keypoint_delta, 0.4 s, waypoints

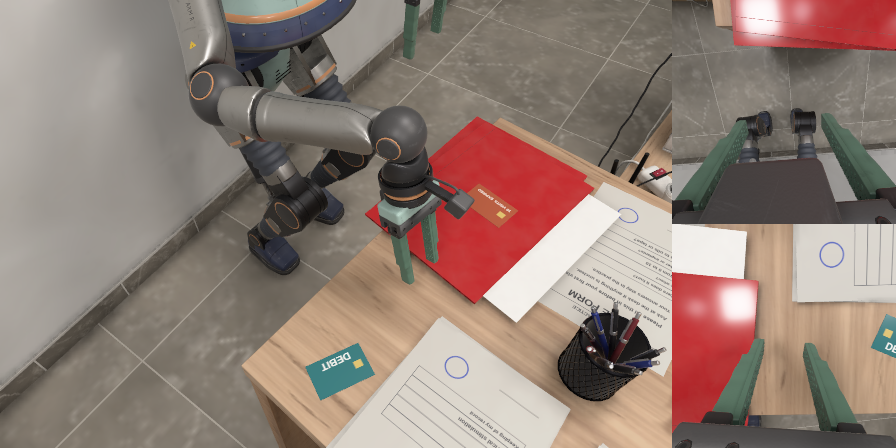R 107 659 418, 19 96 -20, -74 0 -68, 42. L 135 528 793, 0 100 0, -60 0 -80, 80. Camera 1499, -2 80 60, 100 3 0

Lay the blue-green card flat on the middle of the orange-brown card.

R405517403515493482514493483
